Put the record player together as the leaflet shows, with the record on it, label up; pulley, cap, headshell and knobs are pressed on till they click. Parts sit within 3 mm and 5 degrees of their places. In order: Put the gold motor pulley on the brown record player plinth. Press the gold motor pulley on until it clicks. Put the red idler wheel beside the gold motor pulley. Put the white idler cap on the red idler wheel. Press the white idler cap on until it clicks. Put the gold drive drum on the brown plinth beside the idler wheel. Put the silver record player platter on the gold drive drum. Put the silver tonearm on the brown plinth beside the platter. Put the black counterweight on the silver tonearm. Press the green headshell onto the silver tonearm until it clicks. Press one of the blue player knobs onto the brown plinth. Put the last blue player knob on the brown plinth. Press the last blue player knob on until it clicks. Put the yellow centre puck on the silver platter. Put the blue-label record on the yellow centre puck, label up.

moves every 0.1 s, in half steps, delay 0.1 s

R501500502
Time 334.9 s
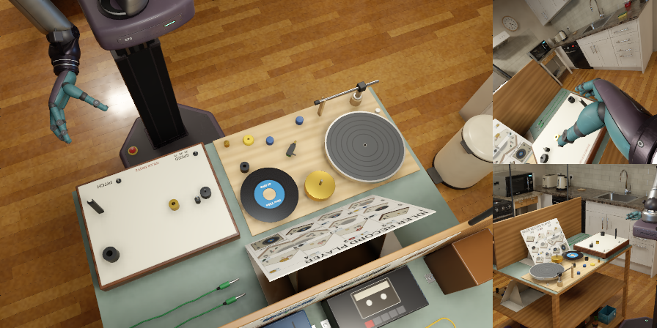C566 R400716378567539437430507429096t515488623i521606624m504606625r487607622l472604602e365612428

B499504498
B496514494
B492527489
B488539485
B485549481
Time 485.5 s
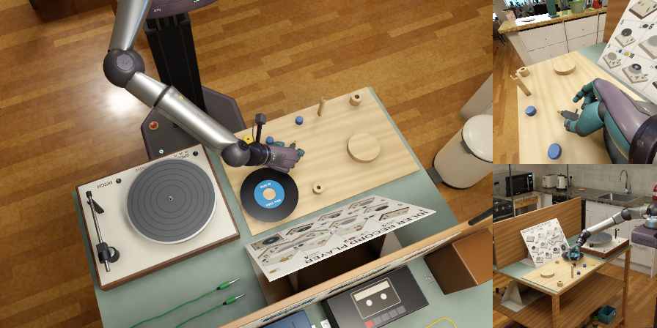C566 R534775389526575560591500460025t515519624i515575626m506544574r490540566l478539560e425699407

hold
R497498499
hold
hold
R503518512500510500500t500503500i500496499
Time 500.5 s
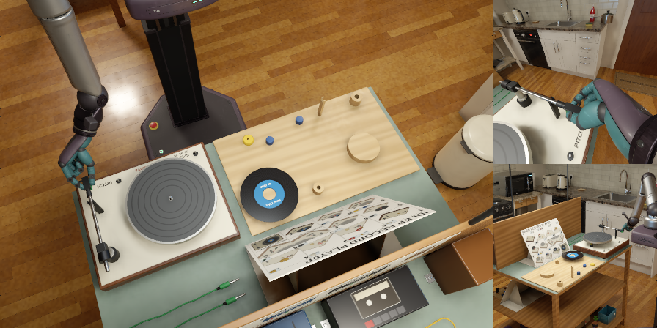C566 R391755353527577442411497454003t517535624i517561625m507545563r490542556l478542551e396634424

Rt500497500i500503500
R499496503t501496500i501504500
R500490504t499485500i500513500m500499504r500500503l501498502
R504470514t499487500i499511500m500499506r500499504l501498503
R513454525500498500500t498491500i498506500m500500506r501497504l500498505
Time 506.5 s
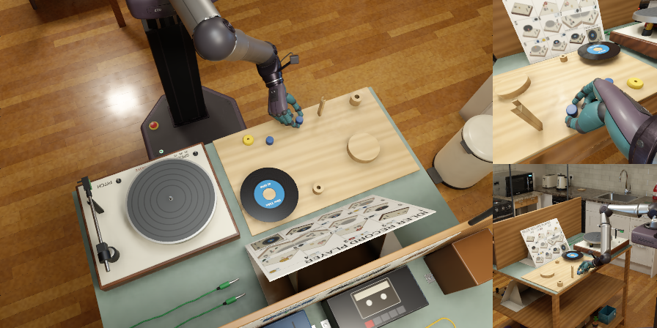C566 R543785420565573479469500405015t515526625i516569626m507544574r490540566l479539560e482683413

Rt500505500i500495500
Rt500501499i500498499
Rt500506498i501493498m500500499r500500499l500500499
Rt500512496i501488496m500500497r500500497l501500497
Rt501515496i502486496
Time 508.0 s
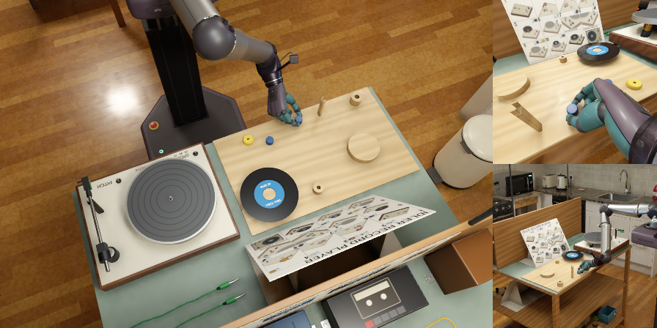C566 R542783420565573478469500405010t515530624i516564625m507544564r490541557l479540552e481682413

R404458463500526500500
R375464450500532500500m500500499r500501499l500501500
R362464447500536500500
R358464444500538500500
R358464444500542500500
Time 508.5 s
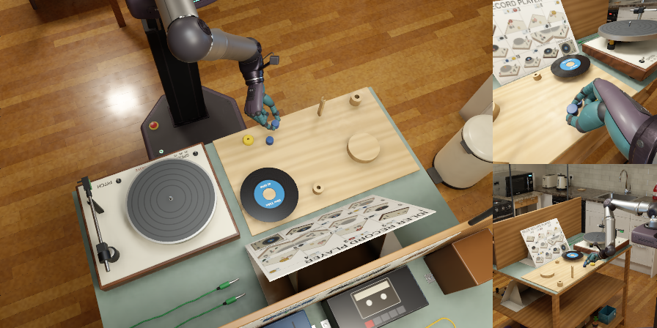C566 R519775410559573466450500413010t515530624i516564625m507545562r490542556l478542551e468676407

R357464443500544500500
R357464443498544501500
R360464445500542500500e398462490
R367466448498540501500e397460493
R375468450500536500500e405460502
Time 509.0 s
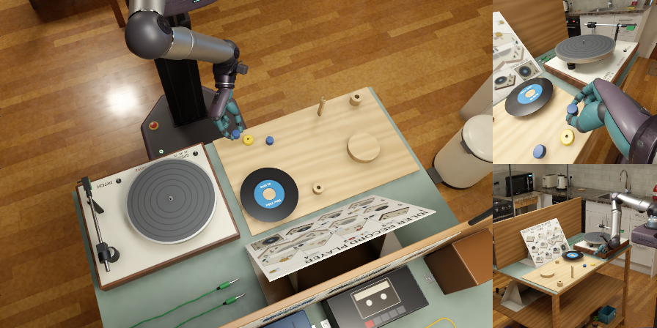C566 R489768397546573449426500433010t515530624i516564625m507545562r490542556l478542551e448667402

R383470455500532500500
R390474455500530500500
R401482462500528500500
R428506471498520501500
R457530484
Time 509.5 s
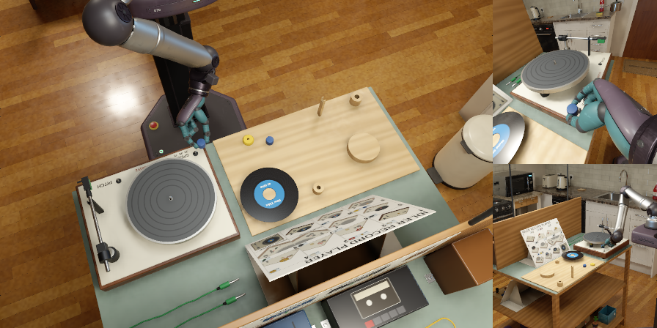C566 R464762387533573440412500452010t515530624i516564625m507545562r490542556l478542551e429658403

R480532494500504500500
R493518500500502500500
hold
R499500503
hold
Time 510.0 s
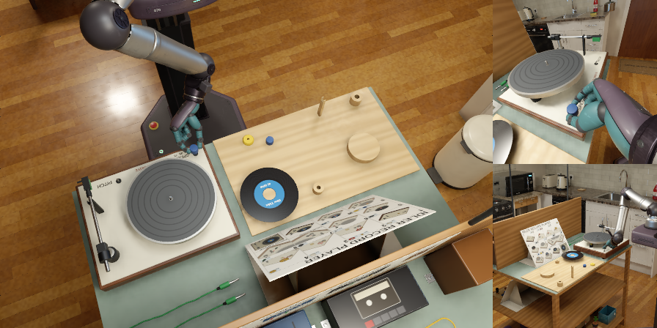C566 R461767386531573439411500455010t515530624i516564625m507545562r490542556l478542551e427661403

hold
hold
hold
R501500502
hold
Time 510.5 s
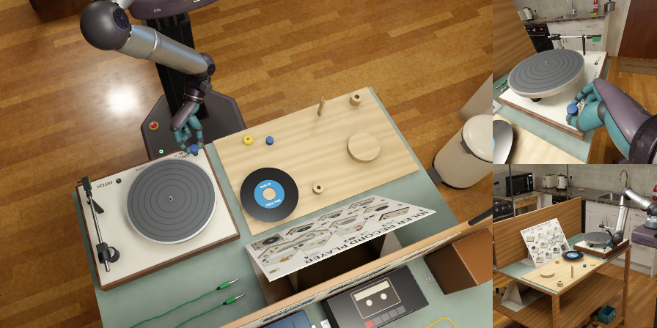C566 R461767386531573439411500455010t515530624i516564625m507545562r490542556l478542551e427661403

hold
hold
hold
hold
R498502501
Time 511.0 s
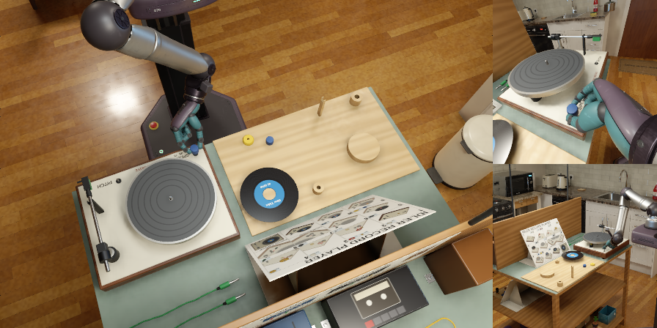C566 R461767386531573439411500455010t515530624i516564625m507545562r490542556l478542551e427661403

R498504501
R499508503t502514496r500501499
R499510503
R499512503
R498510501
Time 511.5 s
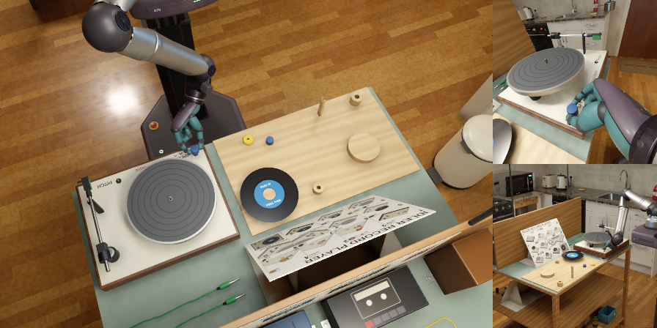C566 R461769386531573439411500455010t516530624i516564625m507545562r490543556l478542551e427662403

hold
hold
hold
R499500503
hold
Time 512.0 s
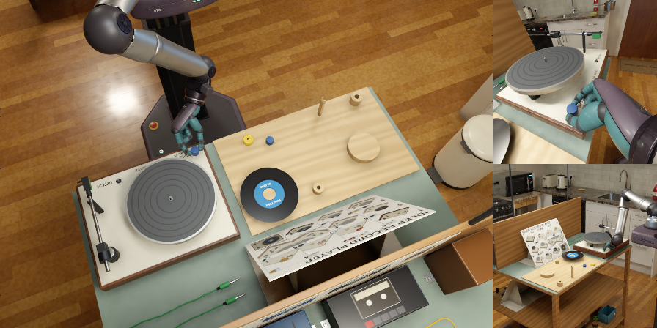C566 R461770386531573439411500455010t516530624i516564625m507545562r490543556l478542551e427663403

hold
R498508501t502522493i503479493m500500501r500500501
R498518501t504531487i505470487
R498524501t504532486
R498526501t503532486i505469486r500500499
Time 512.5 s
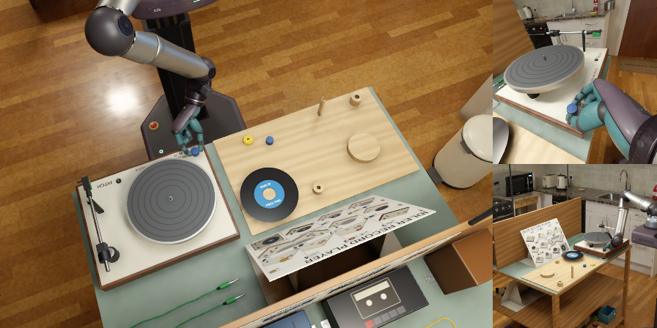C566 R461772386531573439411500455009t517531624i515564625m507545563r490543557l478542551e428665403

R499524503
R500524500i505469486
R500522500
R500516500
R500498500
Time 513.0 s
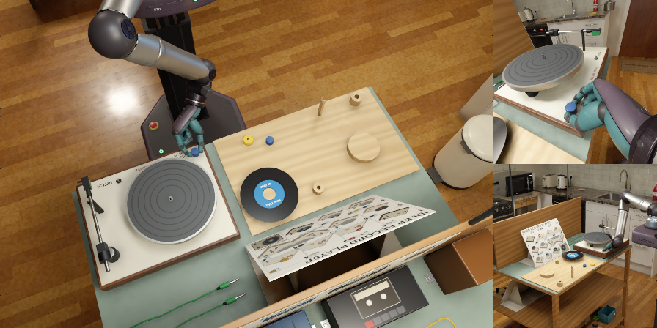C566 R461773386531572438411499455008t521531624i517563625m507545563r490543556l478542551e429668402

R500482500e488480503
R500480500
R500484500
hold
Rt504531486m500500499
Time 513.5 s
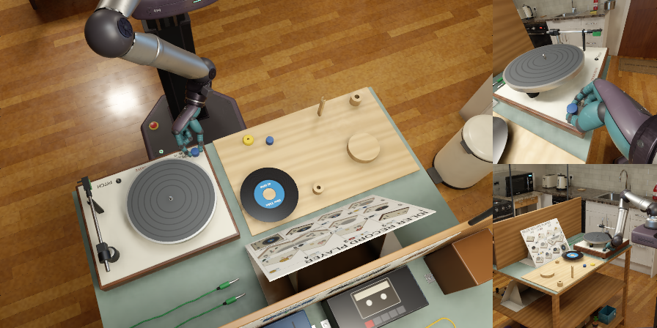C566 R461772386531573439411500455008t516531624i516564625m507545563r490543556l478542551e427666403

hold
hold
hold
hold
R497494502t504520493i503480493
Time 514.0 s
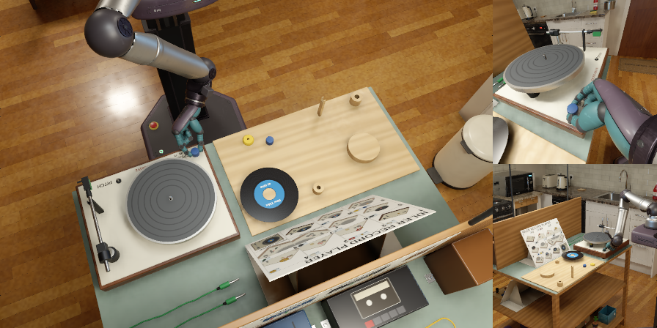C566 R461772386531573439411500455008t515531624i516564625m507545562r490543556l478542551e427665403

R497498502t501503499i500496499
Rt500498500i500502500
R498498504t500497500i500504500
R499498506t501492500i501508500m500500502r500499501l500499501
R499492506t501490500i500510500m500499506r500497503l500500503
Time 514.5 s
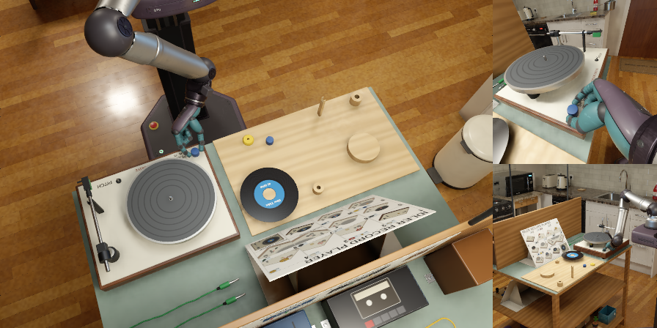C566 R461771386531573439411500455014t515527624i515567625m507545562r490543556l478542551e427665403

R499470510500498500500t500493500i500505500m500498507r500498506l500499503
R505448516500496500500m499499507r500499504l501497504
R536440527500490500500t499500500m499500506r500500503l501498505
R570446537500484500500t500501500r500500502
R602464543500474500500r500500502l500501503
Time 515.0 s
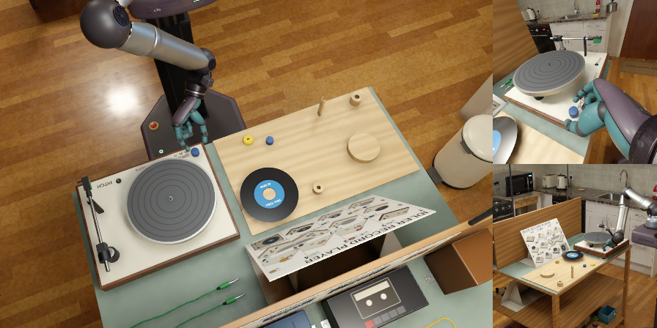C566 R464763389533573440413500452025t515519624i515574625m506543573r490540562l479539557e427659403

R620478546500468500500r500500502l500500502
R629492550502464499500m500500501r500500502e583516498
R632500550500464500500r500500502e586522499
R629510550500464500500r500500502e585528501
R621520548500464500500
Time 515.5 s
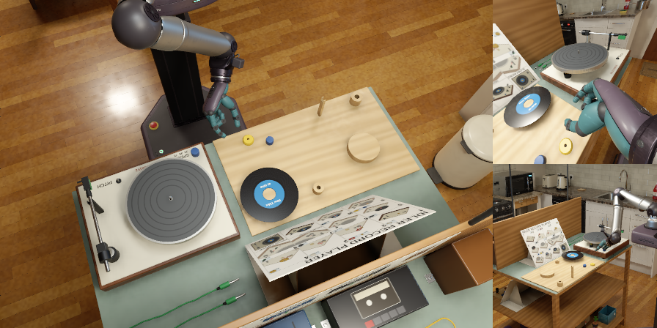C566 R491760398546573450426500432024t515520624i515574625m506543574r490540565l478539560e443660403

R600542540500466500500
R578562532500472500500
R550576521500476500500
R529576513502480499500
R511554507
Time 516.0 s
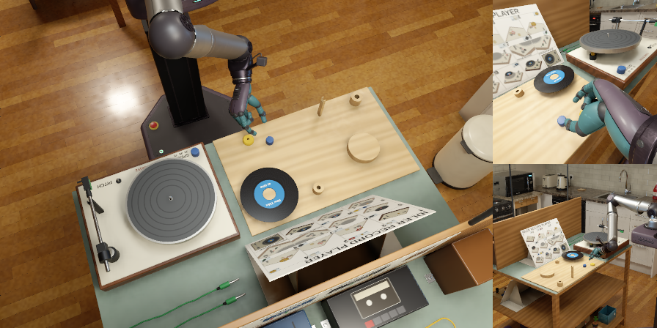C566 R510771406556573461443500418024t515520624i515574625m506543574r490540566l478539560e460669404

hold
R498508501500498500500
hold
hold
hold
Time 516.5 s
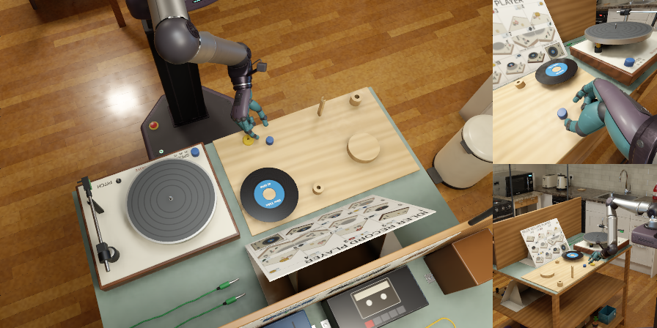C566 R511777406557573464446500416024t515520624i515574625m506543574r490540566l478539560e462674405

hold
hold
R496496500
hold
hold
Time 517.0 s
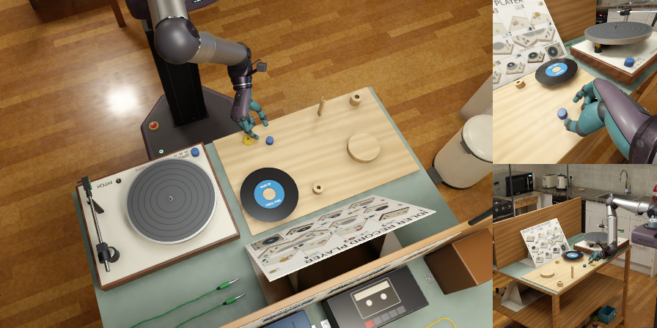C566 R511777406557574464446500416024t515520624i515574625m506543574r490540566l478539560e462674405

hold
hold
R510510494
R522522486
R529530482
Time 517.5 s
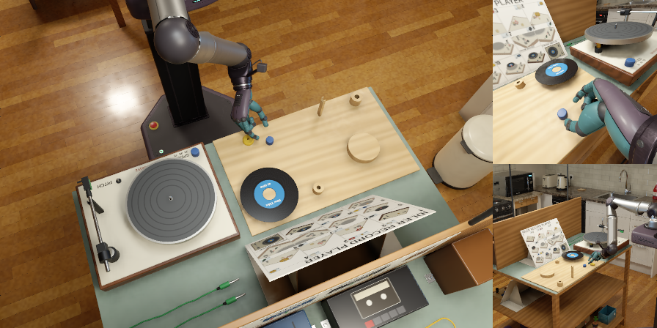C566 R512777406557573464446500416024t515520624i515574625m506543574r490540566l478539560e462674405

R527532483
R521530485
R517528490
R510518494
hold
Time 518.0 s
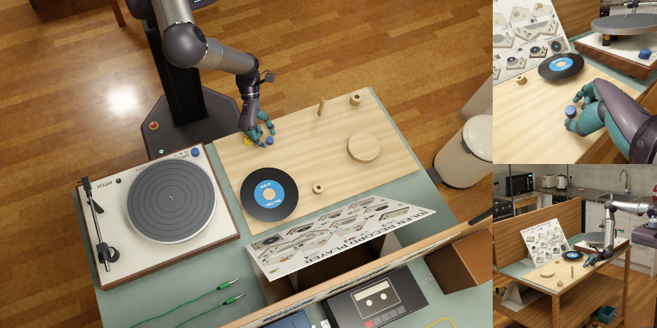C566 R517784402557573464446500416024t515520624i515574625m506543574r490540566l478539560e465679406

hold
hold
Rt500505500i500495500
hold
R500502500i500495500
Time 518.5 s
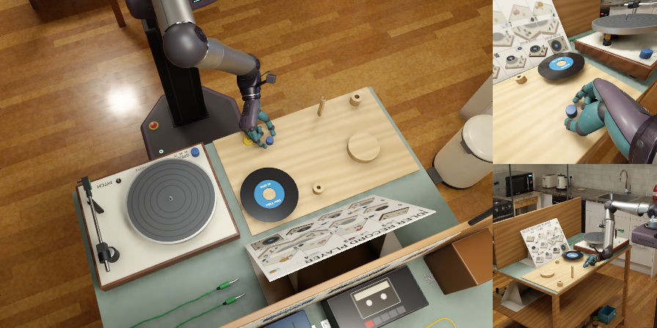C566 R517785402556574464446500416020t515522624i515572625m506543574r490540566l479539560e466680406

Rt500504500i500495500
Ri500495500
Rt500504500i500495500
Rt500504500i500495500
Rt500501499i500497499
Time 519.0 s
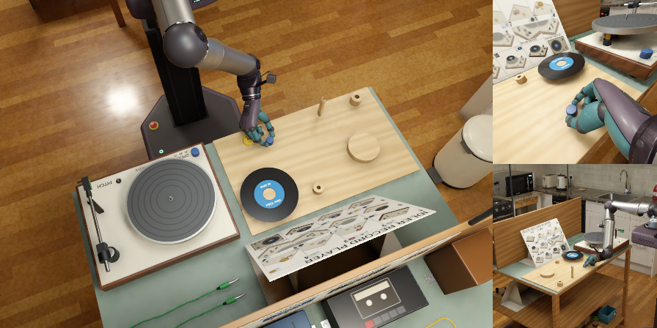C566 R518785402556574464446500416013t515527624i516566626m506543574r490540566l479539560e466680406

Rt501506498i501492497m500500498r500500499l500501499
Rt501512497i502488496m500500497r500500497l501500497
Rt501515496i501487496m500500497l501500497
Ri501488497m500500497r500500497l501500497
Rm500500497r500500497l500500498
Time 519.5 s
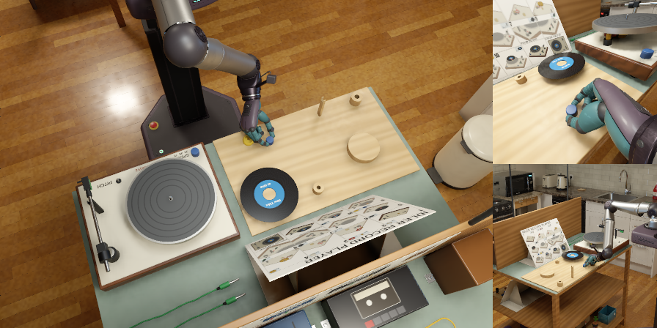C566 R518785402557574464446500416011t515528624i515564625m506543571r490540563l479539557e466680406

Rm500500497r500500497l500500498
Rt501513497i502487496m500500497r500500497l500500498
Rt500511498i502489497m500500497r500500497l500501498
R498496501t500505499i501495499m500500497l500501498
R498480501m500500497r499501499
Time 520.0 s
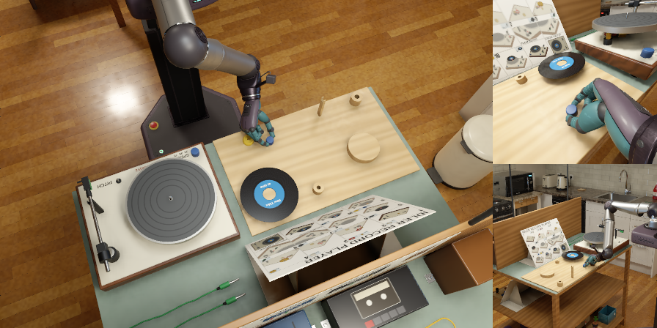C566 R518785402557574464446500416011t515528624i515564625m506544566r491540559l479540553e465680406

R496460500m500501498r499502499l500501499
R487438498500502500500m500501500l500501500
R474424492500508500500
R446412484500516500500e449434489
R419404475500526500500
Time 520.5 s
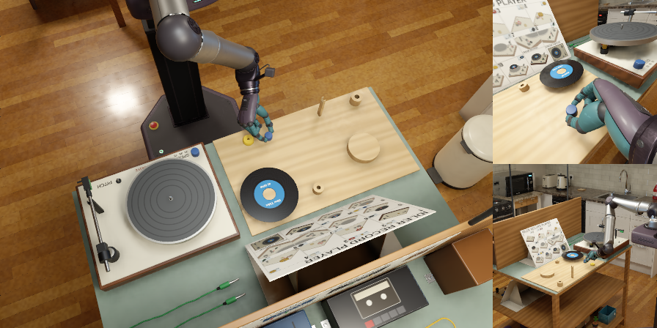C566 R515774401556574462444500417012t515528624i515564625m506545565r490542558l479541552e463672405

R396400468500530500500i501494498r500501500
R384402464499534498500t500508498i501492498
R374416460497534499500t500509498i501491498m500500499r500501499l500501499
R366430458498536501500t500511497i501490497e394426511
R360448455500536500500t501512497i502488497m500500498
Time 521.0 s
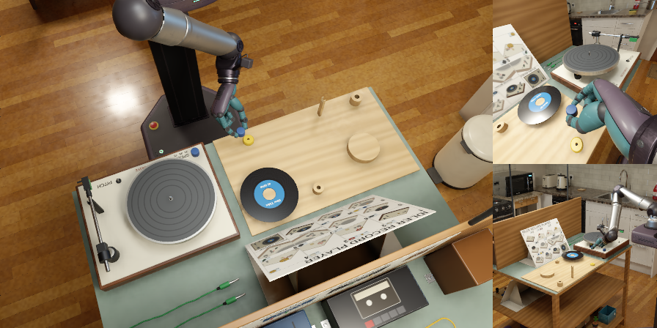C566 R492755393546573450427500432012t515528624i515564625m506545564r490542557l478542552e445654404

R355462455500538500500t501510497i502490497r500501499
R352478455500538500500t501506499i501494499
R350488454500538500500t500505499i500495499m500500501
R351496453500538500500r500499501l500499501e410474529
R351502453498540501500m500500502e415482529
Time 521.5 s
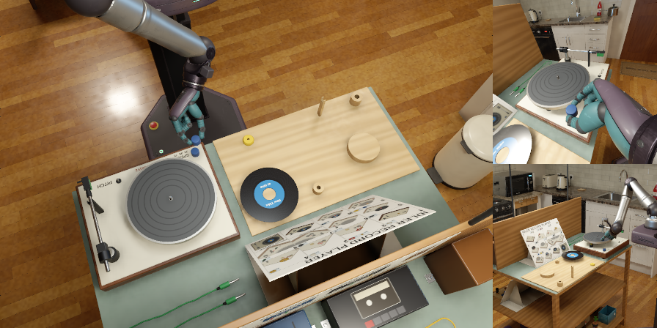C566 R460748383531574440411500455012t515528624i515564626m506545563r490543556l478542551e423642408

R357508454500538500500
R362514456500536500500
R372518459500532500500
R381526463500528500500
R386532464501526502500e453522512
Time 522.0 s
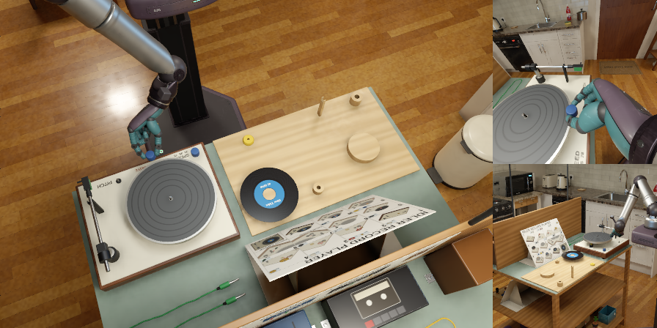C566 R430751372514573434402501480012t515528624i515564626m506544565r490542557l478541552e407639415

R392540466501526502500
R398544469500526500500
R411548473500524500500t501506499i501494498
R436552480498516501500t501508498i501492497
R464554491t501509498i501491497m500500499r500501499l501500499
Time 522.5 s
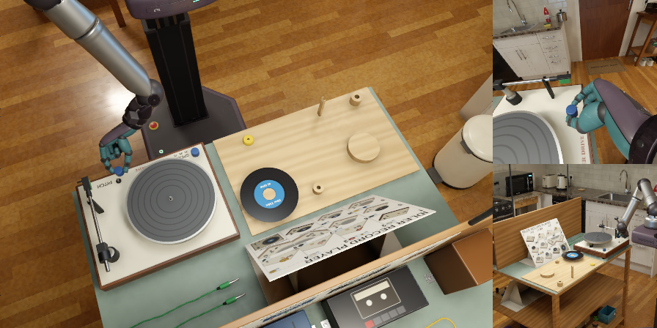C566 R408760365502574432400500498012t515528624i515564625m506545565r490542557l478541552e398645416

R487540498t501511497i501490497l501501499
R497522502t501506499i501495499
Rt500505499
Rm500500501r500499501l500499501
R501498502
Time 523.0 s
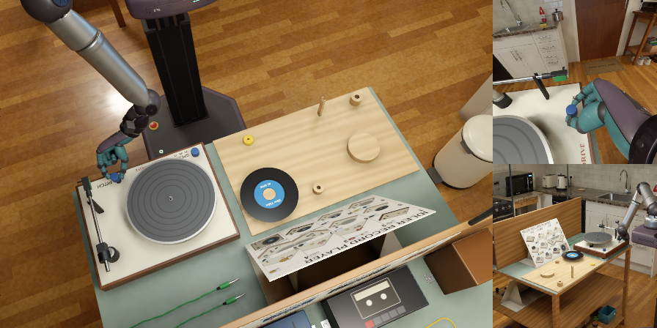C566 R405767364500573432400500500012t515528624i516564625m506544564r490543557l479542551e398652415

hold
hold
hold
R504498502
hold
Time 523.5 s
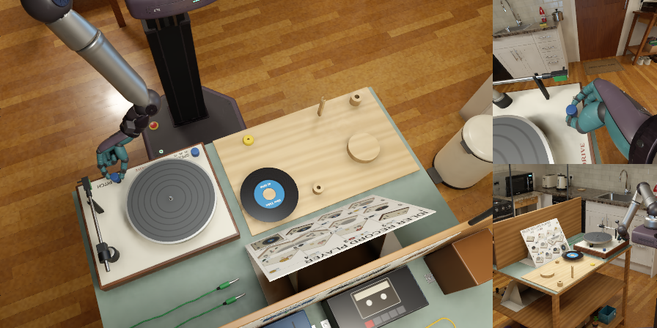C566 R405767364500573432400500500012t515528624i516564625m506544564r490542558l478541552e398652414

hold
hold
hold
hold
R499502503
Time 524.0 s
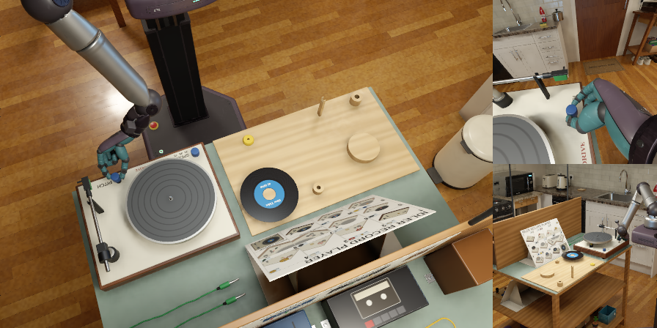C566 R405767364500573432400500500012t515528624i516564625m506544564r490542558l478541552e398652414

R499506503
R499508503
R501510502
R501510502
R501510502
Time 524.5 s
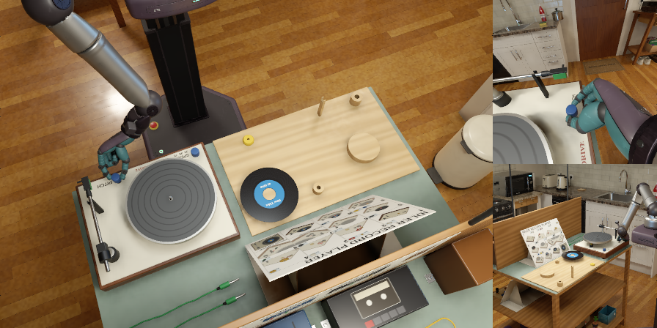C566 R405769364500573432400500500012t515528624i516564625m506544564r490542558l478541552e398654414

hold
hold
hold
hold
R499508503t501510498i501491498m500500501
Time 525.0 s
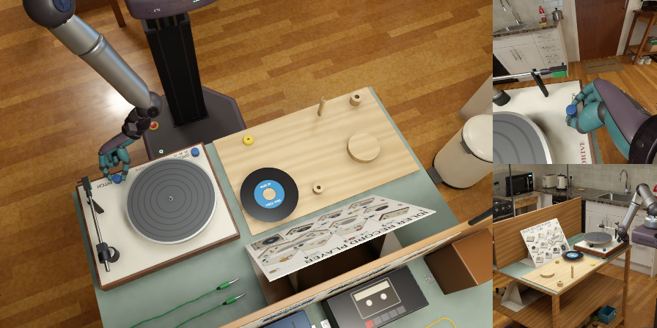C566 R405770364500573432400500500012t515528624i516564625m506544564r490542558l478541552e398655414

R499518503t502515496i502487496m500501500
R501524502t501515496i502486496m500500499r499501499l500501499
R501526502t501515496i502485496
R499526503t500518494i502483494m500500499r500501499
R498526501t500521493i503480493e494524499
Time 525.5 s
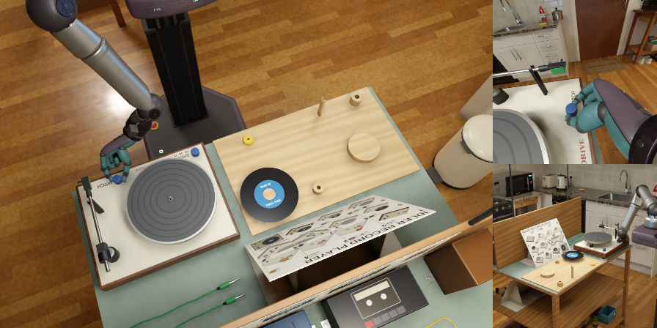C566 R405773364500573432400499500010t517529624i516563625m506544564r490543557l478542551e398658413

Rt500524491i503477491r500500499
R501516502t500528489i504475489m500500499
R501500502t501531488i505473488
R502482503t501533487i506472487
R501478502
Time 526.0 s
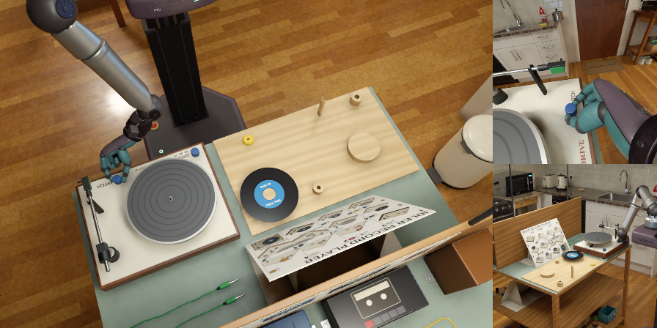C566 R405773364499573431400499500009t518529624i516561624m507545563r490543556l478542551e398659413

R501482502i506471486
Rt501525491i504477491l500500499
Rt500517495i502485495m500501499r500501499
Rt500514496i502487496
hold
